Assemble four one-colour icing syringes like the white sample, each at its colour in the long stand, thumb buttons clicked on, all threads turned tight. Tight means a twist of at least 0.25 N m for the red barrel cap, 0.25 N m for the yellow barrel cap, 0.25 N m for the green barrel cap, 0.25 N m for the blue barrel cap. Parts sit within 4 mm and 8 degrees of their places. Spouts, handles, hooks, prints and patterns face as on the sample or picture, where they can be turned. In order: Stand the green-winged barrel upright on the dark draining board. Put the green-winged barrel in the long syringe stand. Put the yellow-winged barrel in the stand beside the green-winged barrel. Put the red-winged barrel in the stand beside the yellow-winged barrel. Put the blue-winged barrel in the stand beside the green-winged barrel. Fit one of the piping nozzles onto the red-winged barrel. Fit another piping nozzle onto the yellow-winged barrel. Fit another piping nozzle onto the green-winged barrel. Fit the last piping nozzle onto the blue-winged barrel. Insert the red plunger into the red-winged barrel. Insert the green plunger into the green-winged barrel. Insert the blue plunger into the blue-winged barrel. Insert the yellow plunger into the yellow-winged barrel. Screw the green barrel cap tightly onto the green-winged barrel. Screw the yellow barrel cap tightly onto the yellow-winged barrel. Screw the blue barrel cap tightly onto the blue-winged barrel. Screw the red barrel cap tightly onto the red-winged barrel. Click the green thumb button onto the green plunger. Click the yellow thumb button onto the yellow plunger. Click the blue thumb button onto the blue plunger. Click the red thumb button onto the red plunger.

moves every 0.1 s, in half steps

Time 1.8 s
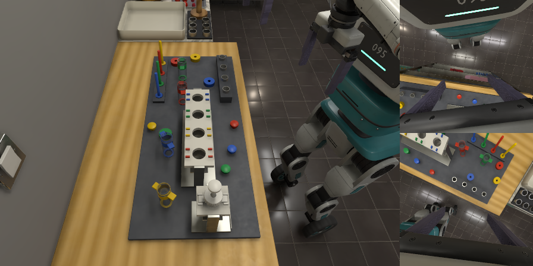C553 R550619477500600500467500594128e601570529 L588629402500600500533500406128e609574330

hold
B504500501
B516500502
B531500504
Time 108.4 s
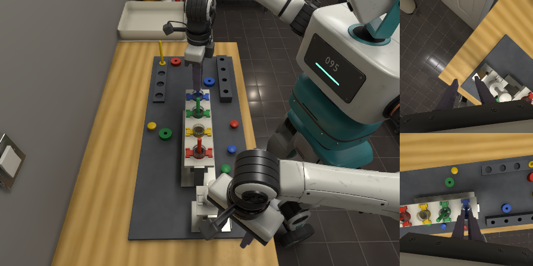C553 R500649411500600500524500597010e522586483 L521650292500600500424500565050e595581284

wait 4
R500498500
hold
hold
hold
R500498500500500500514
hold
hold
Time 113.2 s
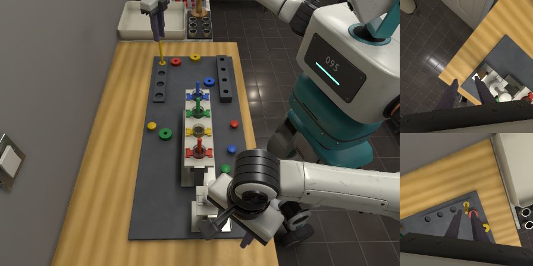C553 R459659496500600500548500588028e533600506 L521650292500600500424500565050e595581284

R500544498
R500540500
R500522500e502498502
Re504494502
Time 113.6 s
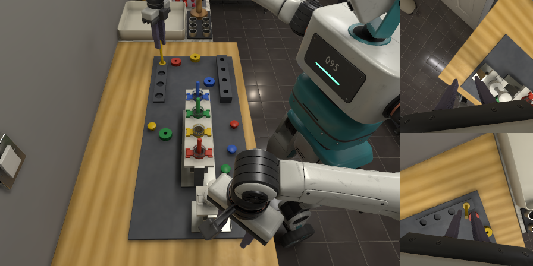C553 R459667496500600500548500588028e533602507 L521650292500600500424500565050e595581284

hold
R500500500500500500472
R500502502
hold
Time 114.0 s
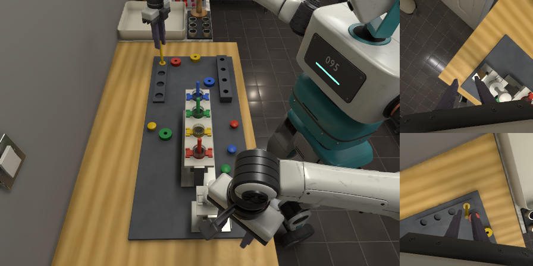C553 R459667496500600500547500588028e533602507 L521650292500600500424500565050e595581284

hold
hold
hold
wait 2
R502478498
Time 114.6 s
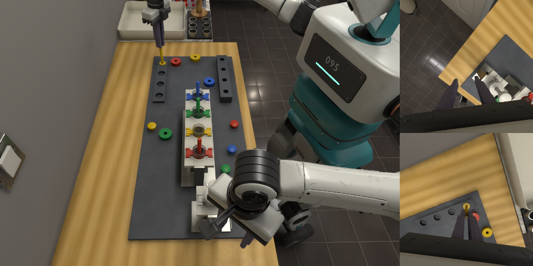C553 R459667496500600500547500588010e533602507 L521650292500600500424500565050e595581284

R503456490
R512444461
R523444431
R531448412
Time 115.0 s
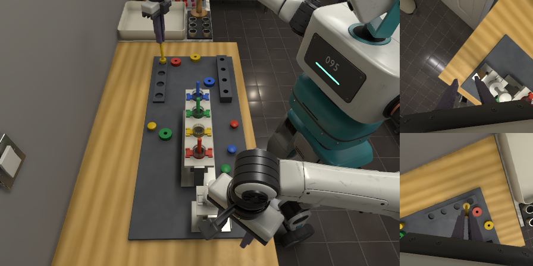C553 R461656488499600500548500588010e534598507 L521650292500600500424500565050e595581284

R532454406
R532458406
R532458406e490474479
R532456406
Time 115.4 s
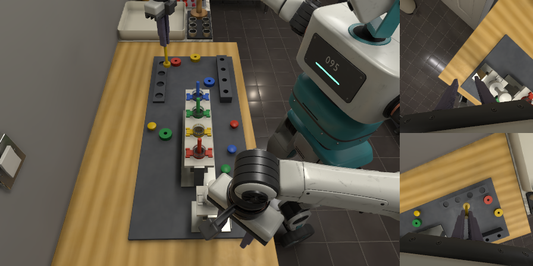C553 R468646467500600500548500588010e532594504 L521650292500600500424500565050e595581284

R532456406
R532458406
R532458406
R532456406
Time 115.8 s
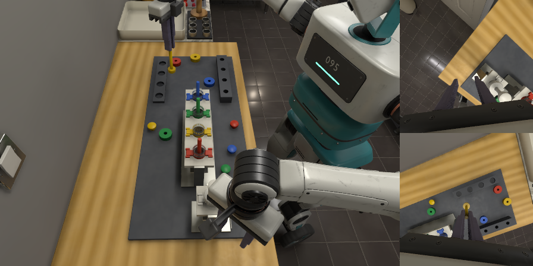C553 R476637446500600500548500588010e528588496 L521650292500600500424500565050e595581284

R532456406e485464449
R532456406e486462445
R532456406e488464441
R530456406
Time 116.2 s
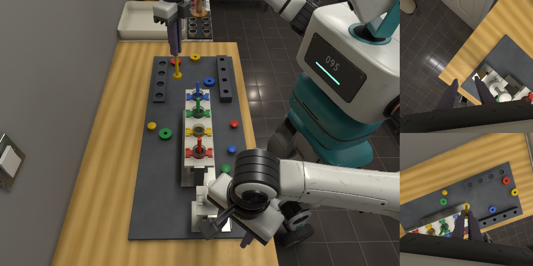C553 R483627426500600500547500588010e525580484 L521650292500600500424500565050e595581284

R530458406
R532458408
R532458408
R532462404
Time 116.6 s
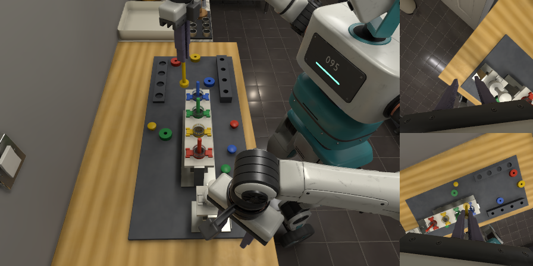C553 R490618405500600500548500588010e523574468 L521650292500600500424500565050e595581284

R534468402e509472417
R534490404e510480421
R532514406
R527542413
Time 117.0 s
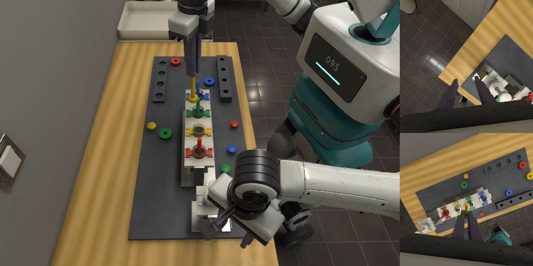C553 R497615384500600501548499588010e525570450 L521650292500600500424500565050e595581284

R524560425
R515560452
R508546477
R503524492
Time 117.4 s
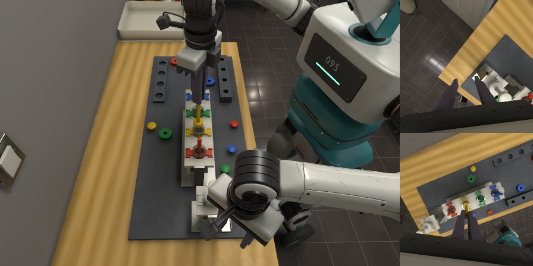C553 R501627372500600500547500588010e523575442 L521650292500600500424500565050e595581284

R502508498
hold
R500500500
hold
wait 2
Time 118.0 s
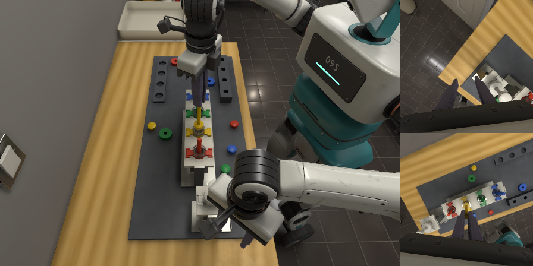C553 R501628372500600500548500588010e523575442 L521650292500600500424500565050e595581284

R500506500
R498514500
R498522500
R500528500
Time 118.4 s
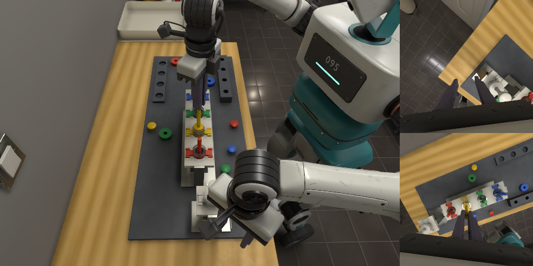C553 R501631372500600500547500588010e522576443 L521650292500600500424500565050e595581284

R500540500
R498556500
R498566500
R498566500e491520507
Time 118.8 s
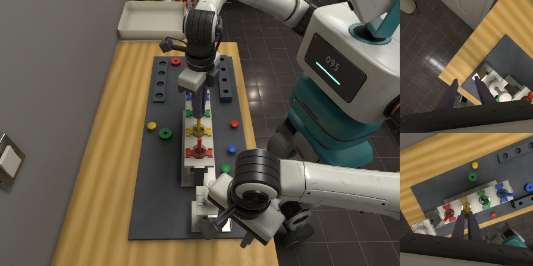C553 R501642372500600500547500588010e520580444 L521650292500600500424500565050e595581284

R498560500
R498550500
R498542500
R498534500
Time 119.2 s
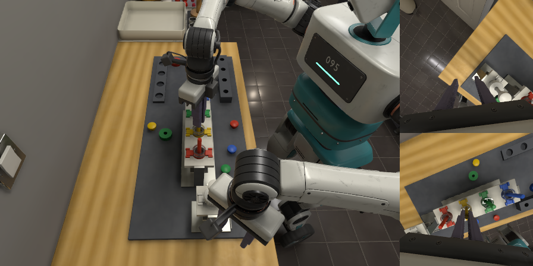C553 R501649372500600500547500588010e519583445 L521650292500600500424500565050e595581284

R498524500
hold
R498514500
R498504500
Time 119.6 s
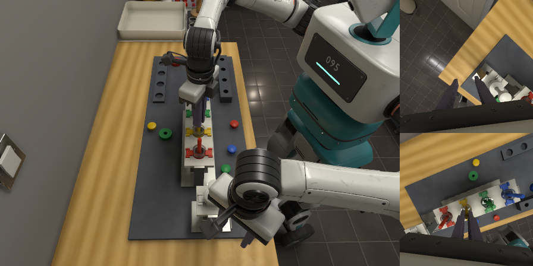C553 R501649372500600500548500588010e519584445 L521650292500600500424500565050e595581284

R498500500
R498498500
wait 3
R500498500500500500514
hold
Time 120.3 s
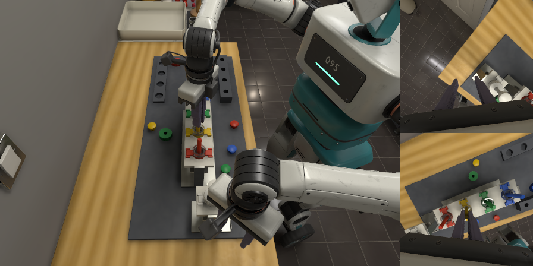C553 R501649372500600500547500588010e519584445 L521650292500600500424500565050e595581284

hold
hold
hold
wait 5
R500502502
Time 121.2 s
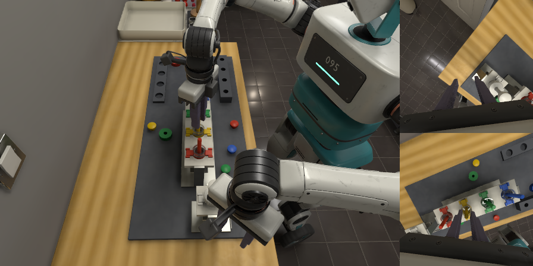C553 R501649372500600500547500588024e519583445 L521650292500600500424500565050e595581284

hold
R500502500
hold
hold
R500476500
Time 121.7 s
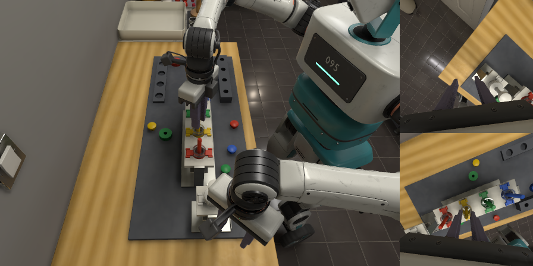C553 R501649372500600500548500588024e519584445 L521650292500600500424500565050e595581284

R498454502500498500540
R485452510500488500500
R468466521500476500500
R457484529500468500500
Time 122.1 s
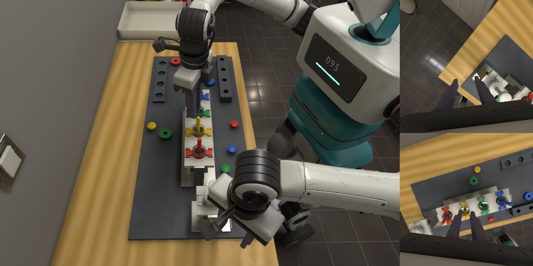C553 R496640375500600500536500593032e520581446 L521650292500600500424500565050e595581284

R455504531500464500500
R453536533500464500500
R449564534500464500500
R451584531500466500500
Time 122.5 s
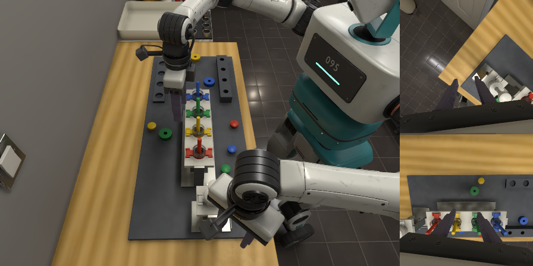C553 R486649382501600500509500600064e517587450 L521650292500600500424500565050e595581284

R455594529500468502500e486542518
R459596529500468502500
R459596529500468500500
R457598529500468500500
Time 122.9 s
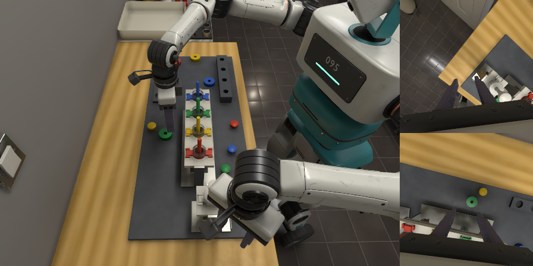C553 R476671389501600500485500599064e514597453 L521650292500600500424500565050e595581284

R459592527500470502500
R472574517500480502500
R487552507500490502500
R496526502
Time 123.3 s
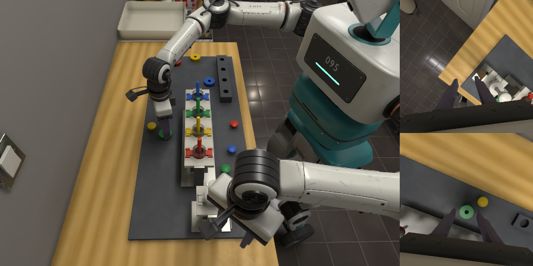C553 R471685392500600500472500596064e513606453 L521650292500600500424500565050e595581284

R498508502500498500500
hold
hold
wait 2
R500514500
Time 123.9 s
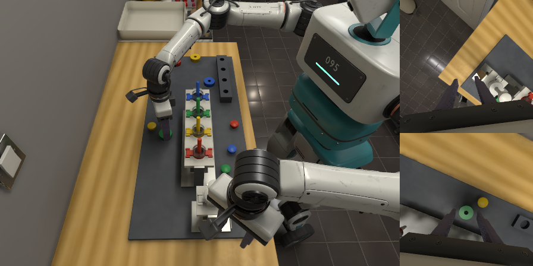C553 R471686392500600500472500596064e513607453 L521650292500600500424500565050e595581284

R500526498
R500530498
R500528500
R502516500
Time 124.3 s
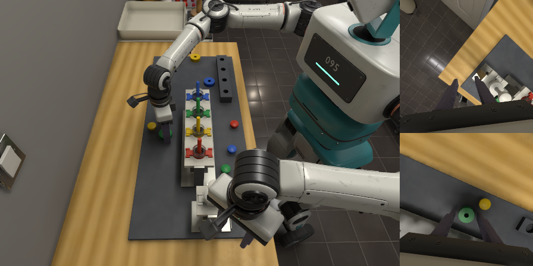C553 R471692392500600500472500596064e513610453 L521650292500600500424500565050e595581284

R502504500
hold
R500500500500500500473
hold
hold
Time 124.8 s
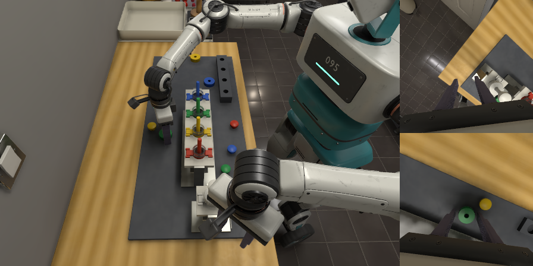C553 R471692392500600500472500596064e513610453 L521650292500600500424500565050e595581284

hold
hold
hold
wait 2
R500478500
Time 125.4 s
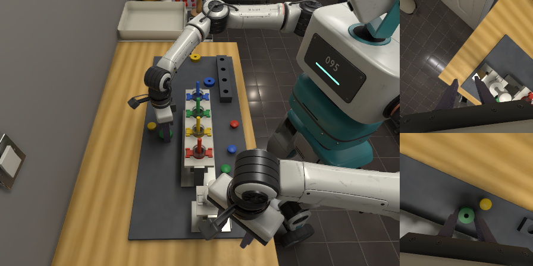C553 R471692392500600500471500596046e513610453 L521650292500600500424500565050e595581284

R502452500
R512422501500492500500
R522404500500482500500e506446519
R530394499500476500500e508442519
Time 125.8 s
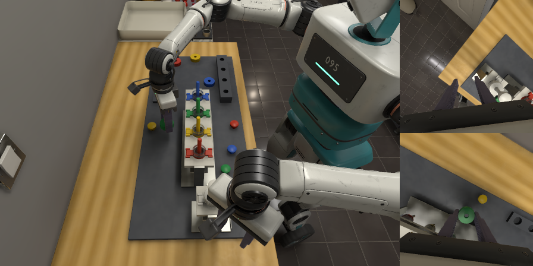C553 R474674392499600500463500593046e513602456 L521650292500600500424500565050e595581284

R534396500500474498500e510446517
R538398500500474498500
R540402500502472498500
R544408499502468500500
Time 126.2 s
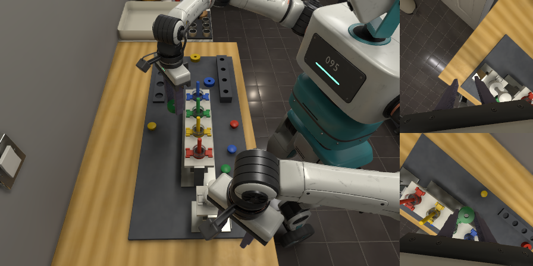C553 R483652392500600500444500583046e516591459 L521650292500600500424500565050e595581284

R548418499502464500500
R550434499500462498500
R552454498500462498500
R550478499500462498500
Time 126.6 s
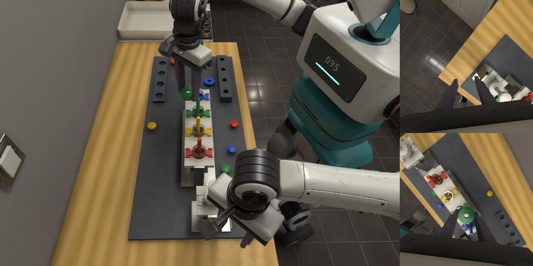C553 R494639392500600500423500564046e518585461 L521650292500600500424500565050e595581284

R546496499502464500500
R534510500502476500500
R520518500500486498500
R508514499
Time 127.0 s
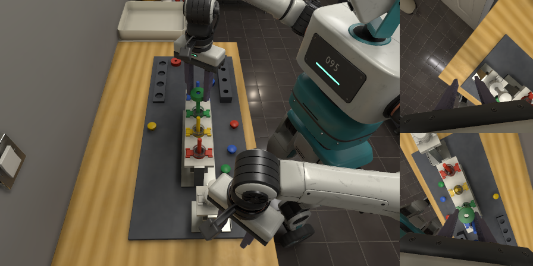C553 R501641392500600500413500550046e518585463 L521650292500600500424500565050e595581284

R502506500
hold
hold
hold
R498508500
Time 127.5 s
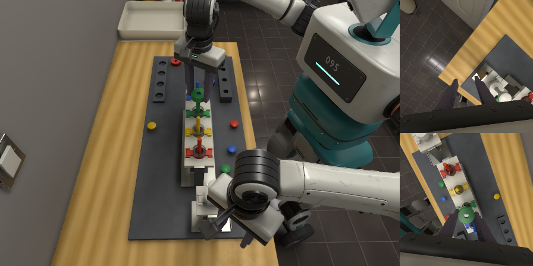C553 R501641392501600500413500550046e518586464 L521650292500600500424500565050e595581284

R498514500
R498518500
R500518500
R500522500e500500504
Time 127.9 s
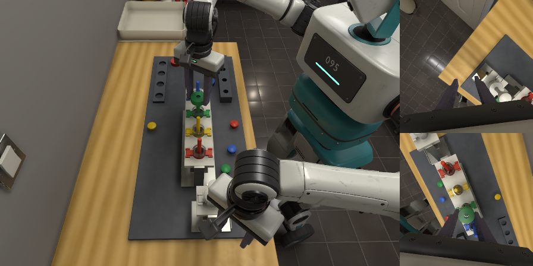C553 R500646392501600500413500550046e517587464 L521650292500600500424500565050e595581284

R500526500e498504504
R500534500
R500542500
R500536500
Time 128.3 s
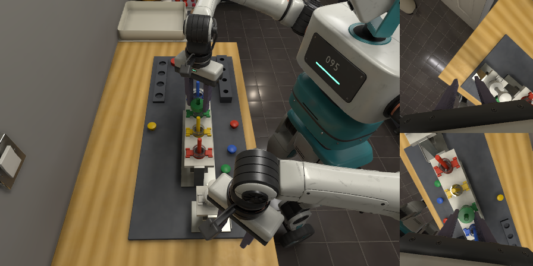C553 R500653392501600500413500550046e516590465 L521650292500600500424500565050e595581284

R500524500
R500516500
R500514500
hold
